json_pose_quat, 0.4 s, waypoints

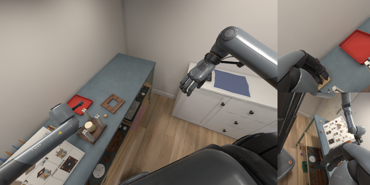R 370 -401 405, -1 0 -100, -17 99 0, 64, tips 17 6 124, 27 87 125, 6 87 125, -16 87 121. L 546 253 202, 0 3 -100, -74 -68 -2, 36, tips 16 -20 123, 26 -73 125, 6 -73 125, -15 -73 121. Base. Camera 123 -27 803, 61 -23 -76, -35 -94 0
{"right": {"position": [0.370, -0.401, 0.405], "rotation": [0.004, 0.085, -0.996, -0.002], "gripper": 0.064, "thumb": [0.017, 0.006, 0.124], "index": [0.027, 0.087, 0.125], "middle": [0.006, 0.087, 0.125], "ring": [-0.016, 0.087, 0.121]}, "left": {"position": [0.546, 0.253, 0.202], "rotation": [0.014, -0.916, 0.402, 0.005], "gripper": 0.036, "thumb": [0.016, -0.020, 0.123], "index": [0.026, -0.073, 0.125], "middle": [0.006, -0.073, 0.125], "ring": [-0.015, -0.073, 0.121]}, "base": [0.000, 0.000, 0.000]}

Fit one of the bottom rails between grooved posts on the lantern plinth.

{"right": {"rotation": [0.002, 0.081, -0.997, -0.003], "index": [0.027, 0.086, 0.125], "middle": [0.006, 0.086, 0.125], "ring": [-0.016, 0.086, 0.121]}, "left": {"position": [0.547, 0.253, 0.209], "rotation": [0.014, -0.915, 0.402, 0.006], "thumb": [0.017, -0.021, 0.123], "index": [0.026, -0.072, 0.125], "middle": [0.006, -0.072, 0.125]}}
